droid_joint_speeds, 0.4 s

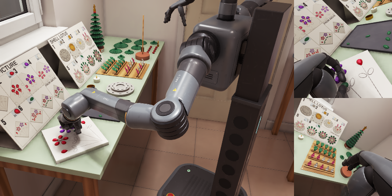R joints 69 131 -55 130 -71 56 -155, 418 -299 1096, 0 1 -100, 100 0 0, 96, tips 17 -13 122, 29 106 123, 6 107 125, -18 107 121. L joints -26 68 10 111 79 -45 -6, 451 462 792, -1 -15 -99, -98 20 -2, 0, tips 17 -34 107, 25 -56 109, 6 -44 70, -13 -40 63. Torso joints 602. Camera -252 1021 1455, 46 -73 -50, -83 -55 3

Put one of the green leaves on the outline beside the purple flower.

[0.00, 0.00, 0.00, 0.00, 0.00, 0.00, 0.00, 0.00, 0.000, 0.000, 0.000, 0.000, 0.000, 0.000, 0.000, 0.000, 0.000, 0.000, 0.000, 0.000, -0.01, 0.03, 0.01, -0.01, 0.08, 0.00, -0.08, 1.00, 0.000, 0.000, 0.000, 0.000, 0.000, 0.000, 0.000, 0.000, 0.000, 0.000, 0.000, 0.000, 0.000]
